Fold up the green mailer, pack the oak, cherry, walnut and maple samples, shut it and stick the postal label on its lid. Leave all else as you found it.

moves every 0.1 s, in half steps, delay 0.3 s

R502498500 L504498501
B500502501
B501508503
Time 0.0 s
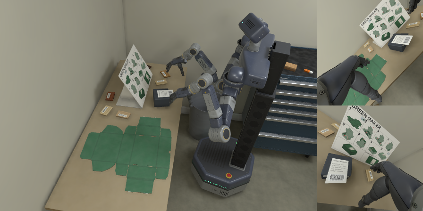C543 R536764624500600500408500540096t515488623i521606624m504606625r487607622l472604602e610767593 L540750528500600500592500460096t515512623i521394624m504394625r487393622l472396602e589760479

B502515506
R501500496 B503523509
R501500496 B503530512
B504537515
B505543517
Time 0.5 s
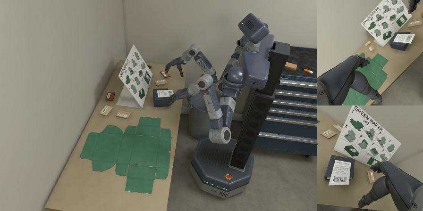C543 R534764619500600500408500539096t515488623i521606624m504606625r487607622l472604602e608767590 L539750523500600500592500461096t515512623i521394624m504394625r487393622l472396602e588760475

B505549519
L500500500 B505553521
B506556522
B506559523
B506562524
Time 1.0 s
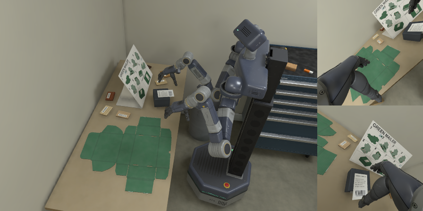C543 R520764591500600500406500533096t515488623i521606624m504606625r487607622l472604602e597767569 L531750496500600500595500467096t515512623i521394624m504394625r487393622l472396602e584760453

B506563525
B506562525
B506561525
B506559524
B506556522
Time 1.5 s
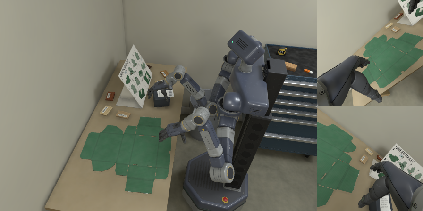C543 R504764549500600500403500524096t515488623i521606624m504606625r487607622l472604602e583767535 L524750455500600500597500476096t515512623i521394624m504394625r487393622l472396602e581760418

B506553521
B505548519
B504543517
B504537514
B504530512
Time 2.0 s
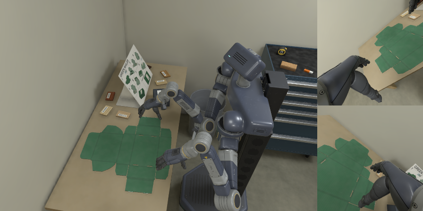C543 R493764509500600500401500516096t515488623i521606624m504606625r487607622l472604602e573767501 L520750417500600500599500485096t515512623i521394624m504394625r487393622l472396602e580760384

B503522509
B502515506
B501508503
hold
hold
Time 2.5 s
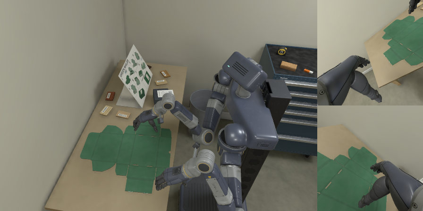C543 R488764487500600500401500511096t515488623i521606624m504606625r487607622l472604602e568767480 L520750396500600500599500489096t515512623i521394624m504394625r487393622l472396602e581760364

hold
hold
hold
hold
hold
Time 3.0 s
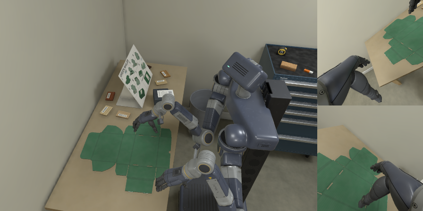C543 R488764486500600500401500511096t515488623i521606624m504606625r487607622l472604602e567767478 L520750395500600500599500489096t515512623i521394624m504394625r487393622l472396602e582760362

hold
hold
R502488501e500488500 L502488501e500490500
R502472501e500472500 L502472501e500474500
R504456502e498460499 L504456502e498460499
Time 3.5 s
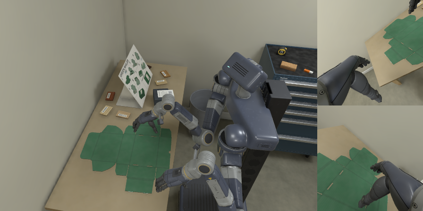C543 R488764485500600500401500511096t515488623i521606624m504606625r487607622l472604602e567767478 L520750395500600500599500490096t515512623i521394624m504394625r487393622l472396602e582760362

R503448504e495454497 L503448504e495452497
R503452504e496454498 L503450504e496454498
R502456501e500458500 L502456501e497458501
R502458501e500458500 L502458501e497462501
R502462501e500460500 L504460502e502462501
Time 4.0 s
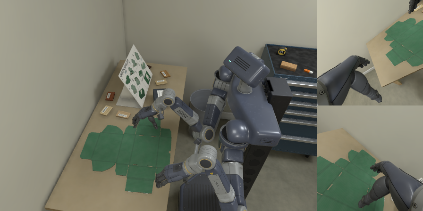C543 R488754485500600500401500511096t515488623i521606624m504606625r487607622l472604602e567759478 L520740395500600500599500489096t515512623i521394624m504394625r487393622l472396602e581752362

R503472504e505468503 L503470504e509470504
hold
hold
R502500501
hold
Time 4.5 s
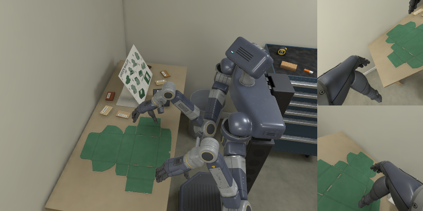C543 R488744485500600500401500511096t515488623i521606624m504606625r487607622l472604602e567748478 L520731395500600500599500490096t515512623i521394624m504394625r487393622l472396602e581741362

hold
E497500
E478503
E448508
E417513
E399516
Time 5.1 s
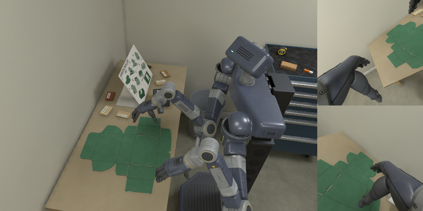C543 R488745485500600500401500511096t515488623i521606624m504606625r487607622l472604602e567748478 L520731395500600500599500490096t515512623i521394624m504394625r487393622l472396602e582741362

E401516
E423512
hold
hold
hold
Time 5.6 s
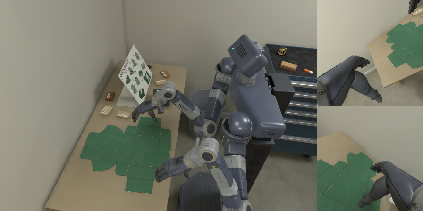C543 R488745485500600500401500511096t515488623i521606624m504606625r487607622l472604602e567748478 L520731395500600500599500490096t515512623i521394624m504394625r487393622l472396602e582741362

hold
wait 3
R502498502
R498496502500498502500
R492492503500496504500
R484486504501494508500e485504512
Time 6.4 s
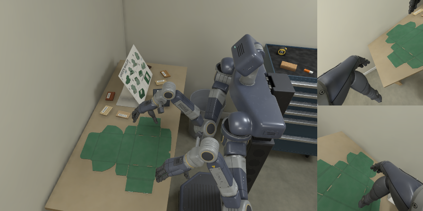C543 R488745485500600500401500511096t515488623i521606624m504606625r487607622l472604602e567748478 L520731395500600500599500490096t515512623i521394624m504394625r487393622l472396602e582741362

R479482506499492510500e476508521
R473478507499490512500e471508525
R467474508502488516500e467508528
R463472508502486518500e464510534
R461470510504482518500e461510543
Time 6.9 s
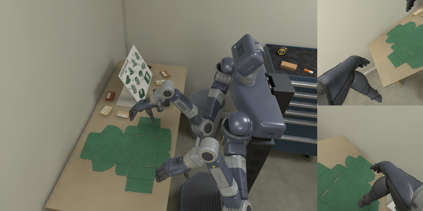C543 R484742486495600501400495506096t515488623i521606624m504606625r487607622l472604602e564749480 L520731395500600500599500490096t515512623i521394624m504394625r487393622l472396602e582741362

R459470511506480519500e459512549
R459472511506478519500e460514555
R461478512508476519500e459516563
R463484512510474519500e462516571
R467492512510472517500e466516576
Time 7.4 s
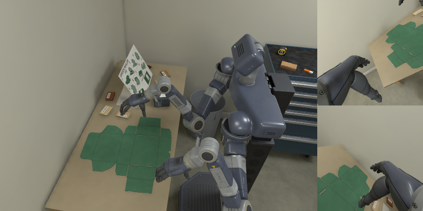C543 R471734488477597503403478489096t515488623i521606624m504606625r487607622l472604602e554751491 L520731395500600500599500490096t515512623i521394624m504394625r487393622l472396602e582741362

R471502513510470513500e471514582
R476514515511470509500e476514587
R480526516511470507500e482514591
R488540519508470503500e490516592
R495550525506470497500e498514593
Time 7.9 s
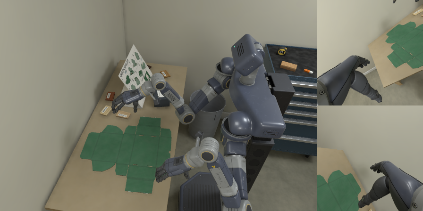C543 R461732491463593505414467461096t515488623i521606624m504606625r487607622l472604602e544755510 L520731395500600500599500490096t515512623i521394624m504394625r487393622l472396602e582741362

R501556530505472493500e507510594
R508560535503474492500e512508591
R517560540501476492500e518508589
R522556548501478490500e522504586
R526550553501480490500e525498582
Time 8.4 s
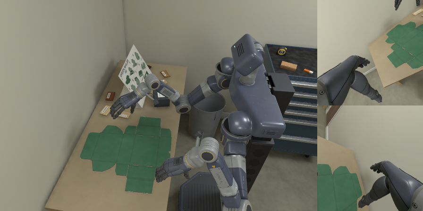C543 R459744497463593502427472437096t515488623i521606624m504606625r487607622l472604602e542759535 L520731395500600500599500490096t515512623i521394624m504394625r487393622l472396602e582741362

R531544557499482488500e529496577
R533540559499484488500e530494573
R537536560499484490500e534492569
R539534558499486490500e536492564
R540532554497488488500e537490556
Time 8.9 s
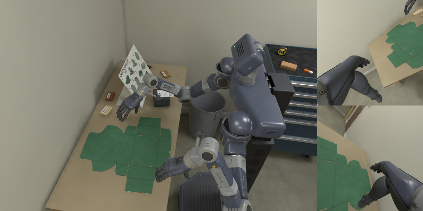C543 R465759510472596496439479424096t515488623i521606624m504606625r487607622l472604602e549760558 L520731395500600500599500489096t515512623i521394624m504394625r487393622l472396602e582741362

R540528550495490489500e538490550
R539526546495492491500e537492544
R539524540495492491500e535494538
R536520534495494493500e532494531
R531518529495496493500e529494527
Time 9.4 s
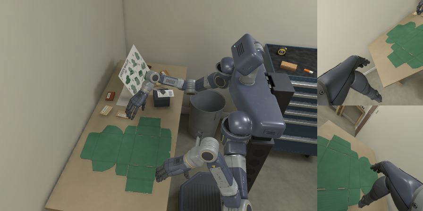C543 R476768524482598491446482418096t515488623i521606624m504606625r487607622l472604602e559758575 L520731395500600500599500489096t515512623i521394624m504394625r487393622l472396602e582741362

R529514523493496493500e525494521
R522510520e520494516
R518506514498498496500e515496510
R513504507e507498507
R506502503498500498500e502498504
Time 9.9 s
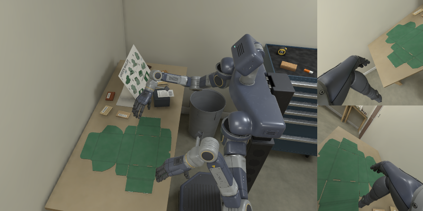C543 R485774532489598485449481416096t515488623i521606624m504606625r487607622l472604602e569757583 L520731395500600500599500490096t515512623i521394624m504394625r487393622l472396602e582741362

hold
hold
hold
hold
R502498502
hold
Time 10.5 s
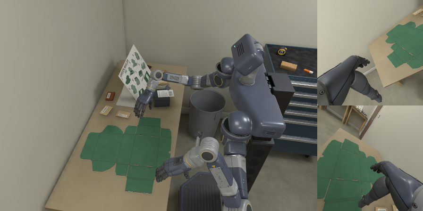C543 R486774533490598484449481416096t515488623i521606624m504606625r487607622l472604602e571756585 L520731395500600500599500490096t515512623i521394624m504394625r487393622l472396602e582741362

R504498502
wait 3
L502500500
L504502500
L504508500504500498500
L506516499505500493500
L506524499505500491500e513510505
L508530499507500491500e519512506
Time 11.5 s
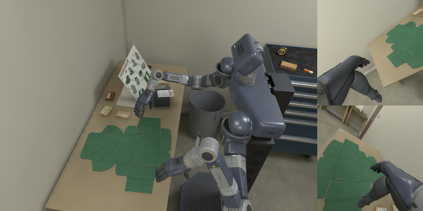C543 R487774533490598484449481416096t515488623i521606624m504606625r487607622l472604602e571756585 L520731395500600500599500490096t515512623i521394624m504394625r487393622l472396602e582741363

L510534499511500489500e525518507
L512542499513500486500e524522513
L514548500515500486500e526526517
L515554506517500486500e530528519
L517558510518500484500e533528522
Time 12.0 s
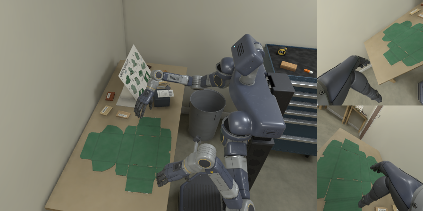C543 R487774533490598484449481416096t515488623i521606624m504606625r487607622l472604602e571756585 L522738395509599507599492489096t515512623i521394624m504394625r487393622l472396602e586745364

L520562514520502484500e533532526
L522566520524502483500e534534532
L523570526526502483500e534536536
L524570534528502485500e535536540
L523570544531504486500e533538545
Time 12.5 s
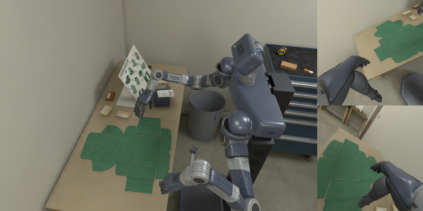C543 R487774533490598484449481416096t515488623i521606624m504606625r487607622l472604602e571756585 L526754398523594523597480486096t515512623i521394624m504394625r487393622l472396602e595753370

L522566554533504488500e530536551
L519564562535504490500e526536555
L518560572537506492500e521538560
L513552583538506494500e515536563
L508544590540506495500e509534565
